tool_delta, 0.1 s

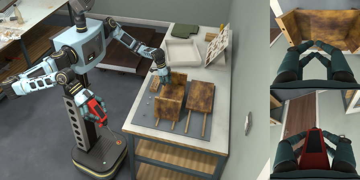R -178 767 723, 62 67 -41, 55 0 84, 35, tips 17 -27 129, 19 24 129, -19 25 130, -19 -25 130. L 190 1012 1237, 32 94 -9, 31 -1 95, 3, tips 19 9 131, 19 -10 132, -19 -6 130, -19 6 130. Base. Camera 1277, -2 65 76, 100 3 0

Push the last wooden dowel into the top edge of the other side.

R500500499500500500485t501531487i505455470m505455472r505545471 L474437508502498502497t500493497i501513495m500509496r500491496 B500500500
